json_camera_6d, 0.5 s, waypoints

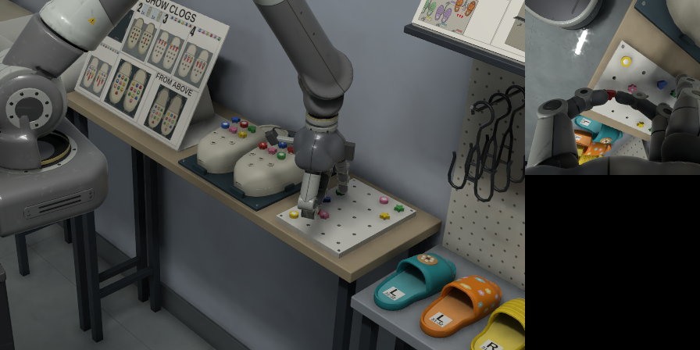R 101 63 1680, -3 86 51, 32 -47 82, 10, tips 0 -19 158, 30 109 169, 0 14 160, -30 100 173. Camera 941, 4 -86 -50
{"arm": {"position": [0.101, 0.063, 1.680], "rotation": [-0.945, -0.192, 0.264, 0.325, -0.471, 0.820], "gripper": 0.010, "thumb": [0.000, -0.019, 0.158], "index": [0.030, 0.109, 0.169], "middle": [0.000, 0.014, 0.160], "ring": [-0.030, 0.100, 0.173]}}

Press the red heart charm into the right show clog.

{"arm": {"position": [0.036, 0.001, 1.728], "rotation": [-0.325, -0.486, 0.811, 0.945, -0.131, 0.300], "gripper": 0.000, "thumb": [0.000, -0.015, 0.156], "index": [0.030, 0.103, 0.172], "middle": [0.000, 0.010, 0.158], "ring": [-0.030, 0.100, 0.173]}}
